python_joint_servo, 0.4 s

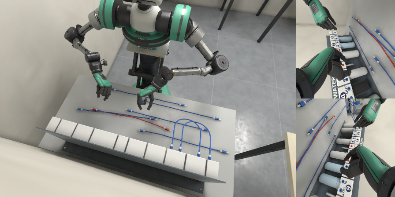R joints 37 58 -38 132 45 -55 -32, 486 -132 232, 71 -15 -69, 21 98 1, 15, tips 15 26 124, 15 68 125, 7 44 75, -10 40 67, -21 39 60. L joints 39 57 -41 131 45 -55 -31, 484 121 230, 70 15 -70, -20 98 0, 15, tips 16 -25 124, 15 -68 125, 7 -43 74, -10 -40 66, -22 -39 60. Torso joints 302. Base. Camera 808 254 1022, -43 -15 -89, -28 96 -2
right.servo_j([0.639, 1.007, -0.664, 2.298, 0.782, -0.955, -0.565])
right.gripper.move(0.015)
right.move_thumb(0.015, 0.026, 0.124)
right.move_index(0.015, 0.068, 0.125)
right.move_middle(0.007, 0.044, 0.075)
right.move_ring(-0.010, 0.040, 0.067)
right.move_little(-0.021, 0.039, 0.060)
left.servo_j([0.680, 1.000, -0.712, 2.295, 0.778, -0.964, -0.543])
left.gripper.move(0.015)
left.move_thumb(0.016, -0.025, 0.124)
left.move_index(0.015, -0.068, 0.125)
left.move_middle(0.007, -0.043, 0.074)
left.move_ring(-0.010, -0.040, 0.066)
left.move_little(-0.022, -0.039, 0.060)
torso.move(0.302)
base.move(0.000, 0.000, 0.000)

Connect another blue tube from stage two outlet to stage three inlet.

right.servo_j([0.644, 0.999, -0.668, 2.301, 0.774, -0.964, -0.561])
right.move_thumb(0.015, 0.026, 0.125)
right.move_ring(-0.010, 0.041, 0.066)
right.move_little(-0.021, 0.039, 0.059)
left.servo_j([0.674, 1.011, -0.707, 2.297, 0.784, -0.955, -0.544])
left.gripper.move(0.016)
left.move_thumb(0.015, -0.025, 0.124)
left.move_little(-0.021, -0.039, 0.060)
base.move(0.015, -0.070, 0.000)
